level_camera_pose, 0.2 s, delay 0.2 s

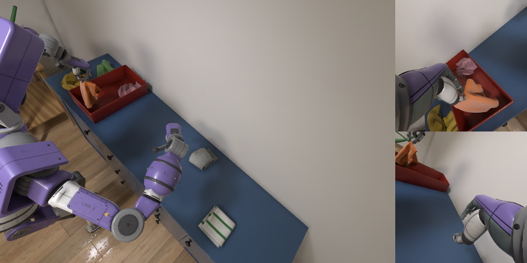R -1 819 484, -3 97 25, -9 -25 96, 24, tips 15 19 124, 15 74 125, 6 43 75, -10 40 66. L -458 778 748, -12 99 -11, -72 -16 -67, 0, tips 14 -41 124, 16 -54 125, 6 -45 63, -10 -43 55. Base. Camera 1000, 14 83 53, 99 -16 0
R500705371497597525491475596024t500500500i500500500m500500500r500500500 L385694437488599489428484433000t500500500i500500500m500500500r500500500 B500500500

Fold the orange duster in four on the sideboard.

L383701437488598487431482429000t503481492i503519491
